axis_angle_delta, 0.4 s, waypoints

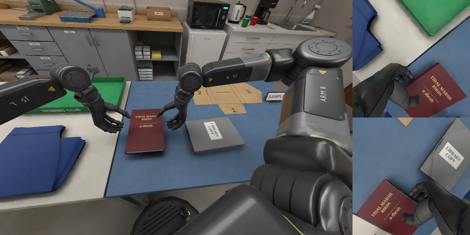R 431 -182 93, 27 72 -64, -23 -60 -77, 52, tips 15 13 124, 21 80 125, 4 80 125, -12 81 122, -28 83 109. L 498 -25 94, -32 -69 -64, -27 -58 77, 51, tips 15 -14 124, 21 -80 125, 4 -80 125, -12 -81 122, -28 -83 109. Base. Camera 128 -42 489, 55 -36 -76, -49 -87 6

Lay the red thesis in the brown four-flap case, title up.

right position: 0.6 1.6 -2.8; gripper: 5.2; thumb: 0.0 0.0 0.0; index: 0.0 0.0 0.0; middle: 0.0 0.0 0.0; ring: 0.0 0.0 0.0; little: 0.0 0.0 0.0
left position: -0.9 -1.7 -2.8; rotation: -0.93 0.22 0.29 0.1; gripper: 5.2; thumb: 0.0 0.0 0.0; index: 0.0 0.0 0.0; middle: 0.0 0.0 0.0; ring: 0.0 0.0 0.0; little: 0.0 0.0 0.0
